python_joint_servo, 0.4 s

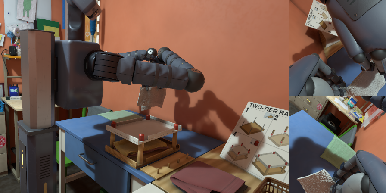R joints 81 40 -66 109 103 -75 -22, 446 -55 269, 0 0 -100, 0 100 0, 0, tips 14 36 125, 20 52 126, 4 51 127, -13 49 123, -28 50 110. L joints 90 14 -76 70 106 -73 -35, 568 -57 271, 0 0 -100, -1 100 0, 0, tips 15 -34 124, 22 -48 125, 4 -46 125, -13 -47 122, -28 -49 109. Torso joints 671. Base. Camera -394 -874 432, 70 69 -18, 71 -70 7
right.servo_j([1.422, 0.697, -1.151, 1.910, 1.801, -1.309, -0.378])
right.gripper.move(0.000)
right.move_thumb(0.014, 0.036, 0.125)
right.move_index(0.020, 0.052, 0.126)
right.move_middle(0.004, 0.051, 0.127)
right.move_ring(-0.013, 0.049, 0.123)
right.move_little(-0.028, 0.050, 0.110)
left.servo_j([1.573, 0.242, -1.325, 1.217, 1.852, -1.267, -0.612])
left.gripper.move(0.000)
left.move_thumb(0.015, -0.034, 0.124)
left.move_index(0.022, -0.048, 0.125)
left.move_middle(0.004, -0.046, 0.125)
left.move_ring(-0.013, -0.047, 0.122)
left.move_little(-0.028, -0.049, 0.109)
torso.move(0.671)
base.move(0.000, 0.000, 0.000)

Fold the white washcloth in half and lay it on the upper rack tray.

right.servo_j([1.457, 0.828, -1.104, 1.984, 1.905, -1.367, -0.397])
right.move_thumb(0.021, 0.080, 0.101)
right.move_index(0.019, 0.030, 0.114)
right.move_middle(0.005, 0.036, 0.118)
right.move_ring(-0.013, 0.047, 0.122)
right.move_little(-0.028, 0.049, 0.110)
left.servo_j([1.629, 0.160, -1.336, 1.220, 1.854, -1.243, -0.515])
left.move_thumb(0.020, -0.074, 0.103)
left.move_index(0.018, -0.026, 0.113)
left.move_middle(0.005, -0.036, 0.118)
left.move_ring(-0.013, -0.048, 0.122)
